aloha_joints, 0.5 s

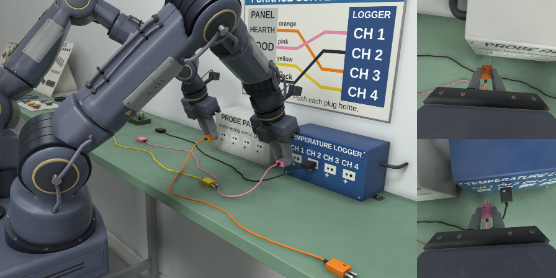R joints 19 37 26 91 -55 42 35, 602 -247 69, 41 -1 -91, -3 -100 0, 24. L joints -24 48 -2 82 -40 42 48, 605 35 70, 40 1 -91, 1 -100 -1, 24. Torso joints 514. Base. Camera -158 -859 406, 62 73 -29, 76 -65 0
[-0.423, 0.832, -0.041, 1.433, -0.702, 0.728, 0.837, 0.21, 0.327, 0.644, 0.446, 1.580, -0.964, 0.727, 0.602, 0.22, 0.514, 0.000, 0.000, 0.000]

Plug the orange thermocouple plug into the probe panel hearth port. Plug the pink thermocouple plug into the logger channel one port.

[-0.413, 0.834, -0.034, 1.430, -0.703, 0.715, 0.818, 0.00, 0.328, 0.655, 0.451, 1.564, -0.962, 0.734, 0.579, 0.00, 0.514, 0.000, 0.000, 0.000]
